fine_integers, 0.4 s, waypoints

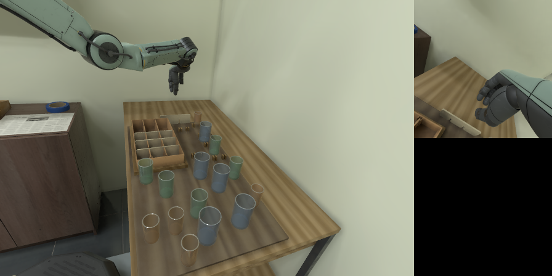R 776 -180 1004, 6 5 -100, 80 60 8, 17, tips 19 38 148, 31 74 150, 8 74 150, -13 48 79. Base. Camera -159 -619 1331, 84 21 -50, 30 -95 10
77624,-18014,100369,13895,27741,1076,1683,1949,3789,14828,3107,7394,15036,831,7370,14963,-1331,4840,7942,0,0,0

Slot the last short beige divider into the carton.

77579,-18094,90927,13896,27741,1075,1688,1955,3733,14830,3105,7400,15035,832,7381,14944,-1334,4848,7904,6,0,0
